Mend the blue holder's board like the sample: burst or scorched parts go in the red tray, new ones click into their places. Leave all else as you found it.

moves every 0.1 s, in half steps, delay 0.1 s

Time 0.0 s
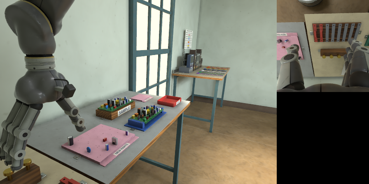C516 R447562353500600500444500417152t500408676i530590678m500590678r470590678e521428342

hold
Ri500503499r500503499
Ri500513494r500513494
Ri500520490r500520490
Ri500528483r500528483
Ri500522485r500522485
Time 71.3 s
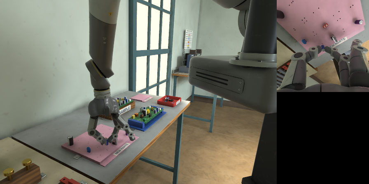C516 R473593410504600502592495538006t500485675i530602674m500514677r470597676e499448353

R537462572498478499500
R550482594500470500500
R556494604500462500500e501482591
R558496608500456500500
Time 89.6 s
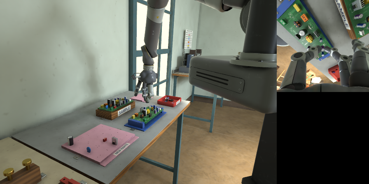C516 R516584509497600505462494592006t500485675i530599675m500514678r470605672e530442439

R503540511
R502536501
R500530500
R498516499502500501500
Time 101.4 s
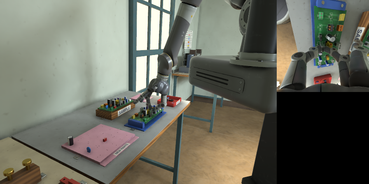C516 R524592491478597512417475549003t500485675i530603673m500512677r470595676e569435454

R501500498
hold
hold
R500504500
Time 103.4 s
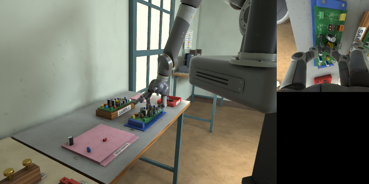C516 R525593491478597512417475549003t500486675i530603673m500512677r470595676e569435455

hold
hold
R500504500
R500506500
R500508500
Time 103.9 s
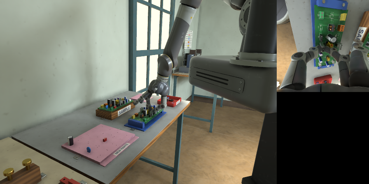C516 R524593491478597512417475549003t500486675i530603673m500512677r470595676e569436455

R498514499
R498516499
R500518500
hold
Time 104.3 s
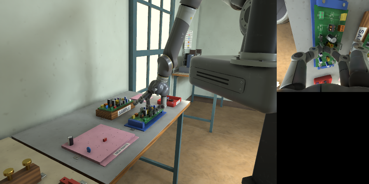C516 R524594491478597513417474549003t500486674i530603673m500513677r470595676e568436455

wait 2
R500508500t500511496i500503498m500481492
R500500500t500499500i500501500m500499500
R500498500t500499500m500501500
R500498500t500499500m500501500
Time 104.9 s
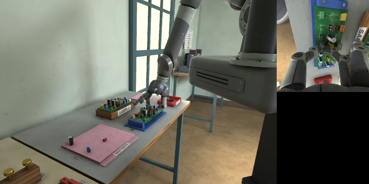C516 R524593491478597512417475549006t500485675i530603674m500514678r470595676e569436455

R500496500t500500499i500501500
R500492500m500501499r500502499
R500472500t500500499i500502499r500504498
R497452496m500501500
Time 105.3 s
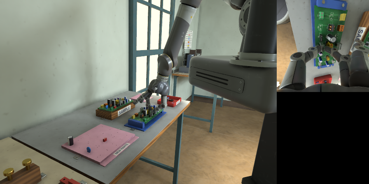C516 R525592491478597512417475549008t500484674i530604673m500515677r470595676e569435455

R484440483t500500501i500508495r500510495
R470442463499500497500t500499501i500508495m500501501r500517490
R446466440498500495500t500498501i500514490r500519488
R426494418497500494500t500498501i500509493r500516489
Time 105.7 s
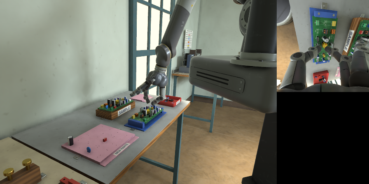C516 R520580485479597512416475549010t500483675i530610669m500516678r470609669e568425447

R417506408495500493500t500498501i500508494r500511491
R416508408495500493500i500508493r500507494
R416510406496500491500
R418510407496500491500
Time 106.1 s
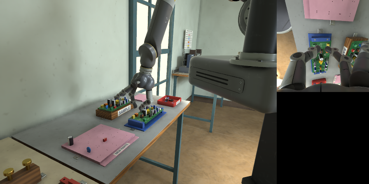C516 R502581465484598509415481550012t500482676i530621660m500517678r470623658e548422436

R415510408496498491500
R417510409496498491500i500501499
R418508407496500491500
R417510408495500493500
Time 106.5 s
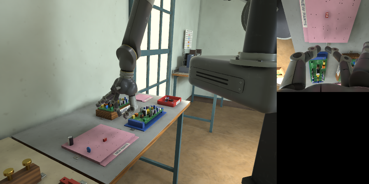C516 R485583447490599506414488550012t500481676i530624657m500517678r470624657e528425421

R428522419497500494500
R442534435497500496500
R465544459
R484548483
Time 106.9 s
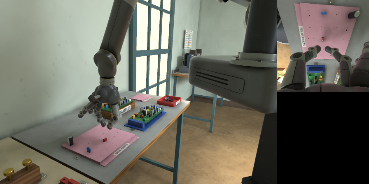C516 R469588429495600503414494551012t500481676i530624657m500517678r470624657e515431409

R496546495
R500536500
R502520501
hold
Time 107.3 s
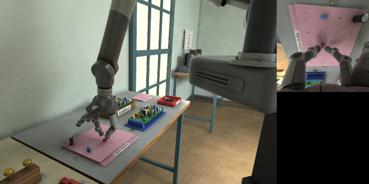C516 R467598427495600503414494551012t500481676i530625657m500517678r470624657e509439409

hold
hold
R500506500
R500514500
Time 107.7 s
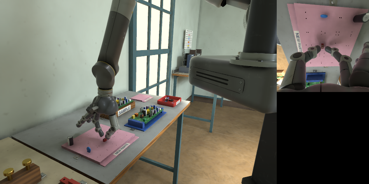C516 R467598427494600503414494550012t500481676i530625657m500517678r470624657e509439410

R500516500
R500514500
R502508501
hold
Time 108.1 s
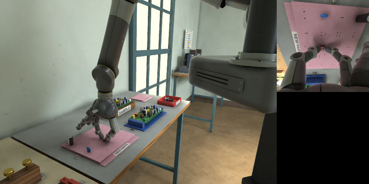C516 R467601427495600503414494550012t500481676i530625657m500517678r470624657e508442410

hold
R500500500
Rt500504500m500496500
Rm500495500
Rt500505500m500495500
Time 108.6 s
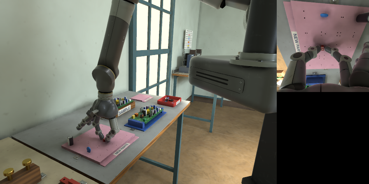C516 R467602427494600503414494550011t500482676i530625657m500516678r470624657e508442410

Rt500502500m500498500
Rt500502499i500499501m500496498r500499501
Rt500505498i500493506m500491496r500493506
hold
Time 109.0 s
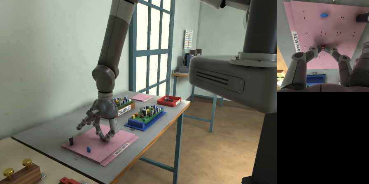C516 R467602427494600503414494550005t500484676i530624657m500513678r470624658e508442410

Rt500506498i500492506m500491497r500492506
Ri500492506r500492506
Ri500492506r500492506
Ri500492505r500492505
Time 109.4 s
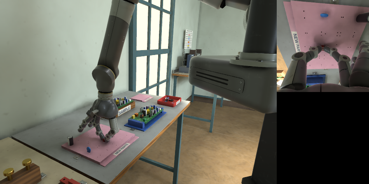C516 R467602427494600503414494550004t500485676i530615664m500512678r470615665e508442410

Ri500492505r500492505
Ri500492505r500492505
Ri500492505r500492505
Ri500492505r500492504
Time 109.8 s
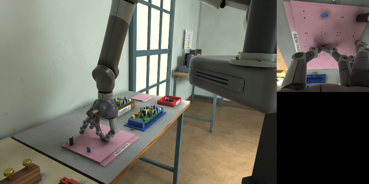C516 R467602427494600503414494550004t500485676i530606671m500512678r470605671e508442410

hold
hold
Ri500499500r500497501
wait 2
R499500502i500498500
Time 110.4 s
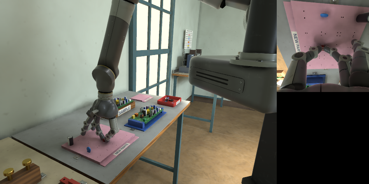C516 R467602427494600503414494550004t500485676i530598675m500512678r470595676e508442410

hold
Ri500497501
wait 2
Ri500505498r500505498
Ri500505498
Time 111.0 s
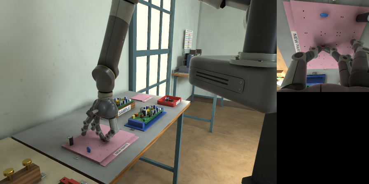C516 R467602427494600503414494550004t500485676i530595676m500512678r470595676e508442410

Ri500505498r500505498
Ri500505498r500505498
Ri500505498r500505497
Ri500505497r500505497
Ri500505497r500505497
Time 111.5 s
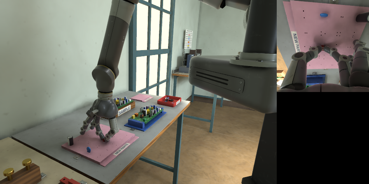C516 R467602427494600503414494550004t500485676i530603673m500512678r470603673e508442410

hold
hold
R498496499
R498494499
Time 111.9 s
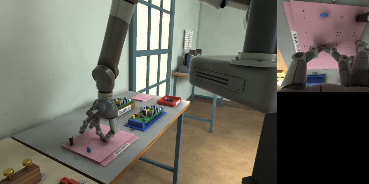C516 R467602427494600503414494550004t500485676i530607670m500512678r470607670e508442410

R500492500
R502490501
R502488501
R500488500
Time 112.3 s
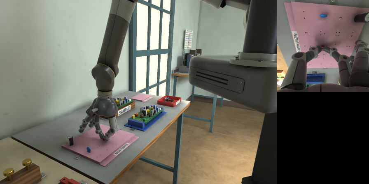C516 R467600427494600503414494550004t500485676i530607670m500513678r470608670e508441410

hold
R500498500
hold
hold
R500474500
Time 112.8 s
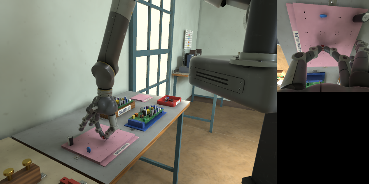C516 R467599427494600503414494550004t500485676i530607670m500513678r470608670e509440410

R504448502
R517436516
R535438532
R556458557500500500500
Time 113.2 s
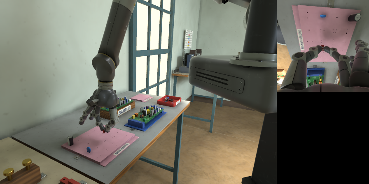C516 R468589428494600503414493550004t500485676i530607670m500513678r470608670e514432409

R576482579501500503500
R586494589501500503500
R590496591501500503500
R591496589
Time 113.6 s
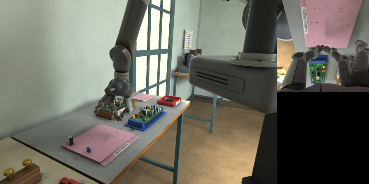C516 R484583444492600504414491550004t500485676i530607670m500513678r470608670e526425420

R589496588502500501500
R591496589502500501500
R586500586501500503500
R573514575501500503500
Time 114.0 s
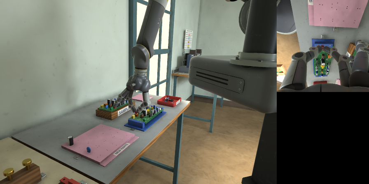C516 R501583461491600505414490550004t500485676i530607670m500513678r470608670e542424434

R556530557
R531540530
R510542510
R502538501
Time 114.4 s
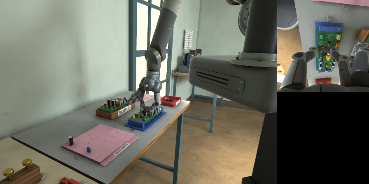C516 R516588476490599505414489550004t500485676i530607670m500513678r470608670e552429445

R500532500
R500518500
hold
R501500498502500501500
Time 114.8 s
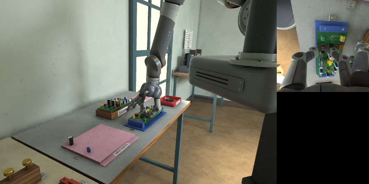C516 R517595476490599505414489550004t500485676i530607670m500513678r470608670e550434447

R500500500
hold
hold
R500500500501500503500
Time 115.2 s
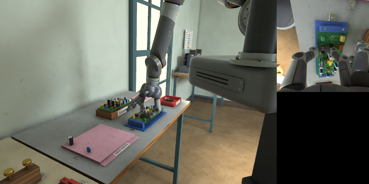C516 R517595476490599506414488550004t500485676i530607670m500513678r470608670e549434447

R500502500503500504500
hold
hold
R501502498
R503504499
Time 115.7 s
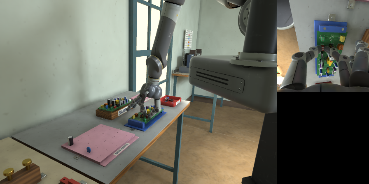C516 R516595477488599507414486550004t500485676i530607670m500513678r470608670e550434447

R502506501
R500506500
hold
hold
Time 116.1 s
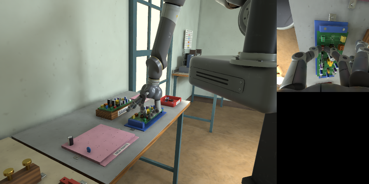C516 R517596476488599507414486550004t500485676i530607670m500512678r470608670e550435448

hold
Rt500498499i500504497m500499500r500504497
Rm500500501
Rt500498499i500504497m500499500r500504497
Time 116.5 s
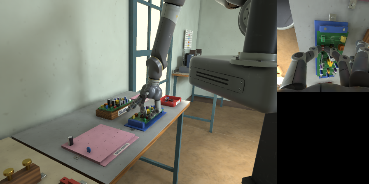C516 R517596476488599507414486550005t500484676i530609669m500512678r470609669e550435448

Rt500497500i500504497m500500499r500504497
Rt500497499i500504497r500504497
Ri500504497m500501500r500504497
Rt500497500i500504497m500500501r500504497
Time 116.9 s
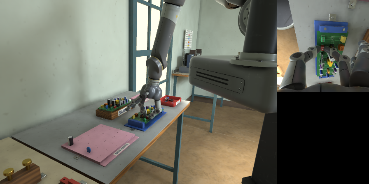C516 R517597476488599507414486550008t500481675i530614665m500512678r470614665e550435448

Rt500496501i500504497r500504497
Rt500495501i500504497r500504497
Ri500504497r500504497
Rt500496500i500504497r500504497
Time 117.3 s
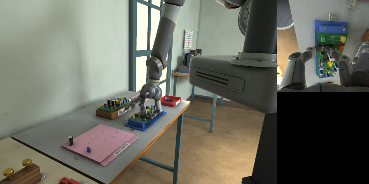C516 R517596476488599507414486550012t500477675i530618662m500512678r470619662e550435448

Rt500496500i500504497r500504497
Rt500496500i500504497r500504497
R500498500t500496500i500504496r500504497
R500496500t500495500i500502498r500502498
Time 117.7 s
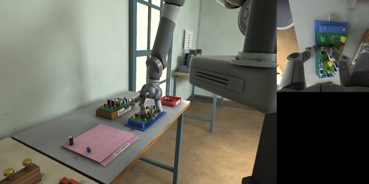C516 R517596476488599507414486550016t500473675i530623658m500512679r470623658e550435448

R500492500497500496500t500495500i500501499r500501499
R499488502494500490500i500502499
R496488503493500487500i500502499r500502499
R494490503495500488500i500501499
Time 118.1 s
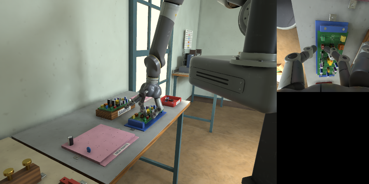C516 R517594477493600504414492550022t500468675i530623658m500513679r470624658e549434447

R496494503497500494500i500501499r500501499
Ri500501499r500502498
hold
Ri500502499
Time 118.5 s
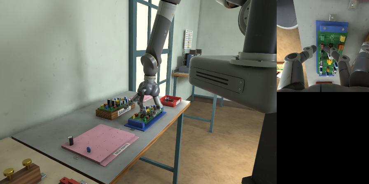C516 R516593477497600502414496550022t500467675i530623659m500513679r470625656e547434446

Rt500503500m500494499r500499501
Rt500504500i500501499
hold
Rt500504501
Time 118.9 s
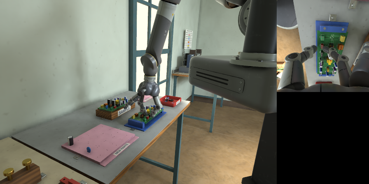C516 R516593477497600502414496550015t500470675i530624657m500508678r470625657e546434446

Rt500504500
R500502500t500504500
Rt500505500
R500502500t500505500
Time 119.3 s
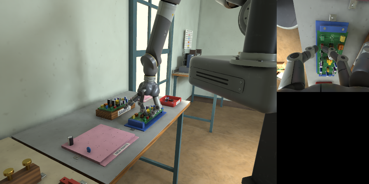C516 R516594477497600502414496550010t500474676i530625657m500507678r470625657e546435446

R500504500t500505500
R500504500t500505500
R500506500t500505500
R500508500t500505500
